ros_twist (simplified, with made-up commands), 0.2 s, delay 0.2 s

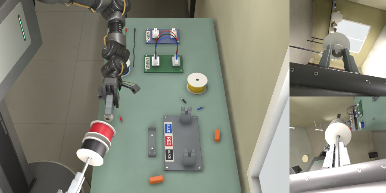R 441 -244 277, 0 100 5, 0 5 -100, 10. L 441 1 289, 26 -96 -5, 0 -6 100, 28. Base. Camera 822 -816 1358, -20 64 -74, 95 30 0

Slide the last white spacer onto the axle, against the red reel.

right_twist: {linear: {x: 0.000, y: 0.000, z: 0.000}, angular: {x: 0.00, y: 0.00, z: 0.00}}
right_gripper: {position: 0.000}
left_twist: {linear: {x: 0.000, y: 0.000, z: 0.000}, angular: {x: 0.00, y: 0.00, z: 0.00}}
left_gripper: {position: 0.000}
cmd_vel: {linear: {x: 0.000, y: 0.000}, angular: {z: 0.00}}
